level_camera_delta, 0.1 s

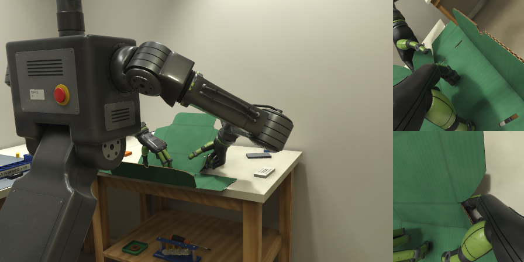R -5 336 1203, -85 52 10, 42 55 72, 80, tips 15 -1 124, 24 94 125, 6 95 125, -10 40 66, -21 39 60. L -160 367 1223, 7 99 12, -86 0 51, 81, tips 15 0 125, 23 -97 125, 6 -94 126, -10 -41 66, -21 -39 59. Base. Camera 1184, 0 18 98, 100 3 0

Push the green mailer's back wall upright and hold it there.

R492504491515503489499t500500500i500500500m500500500r500499499l500500500 L497508500501499503498t500500500i500505501m500500500r500500500l500500500 B500500500
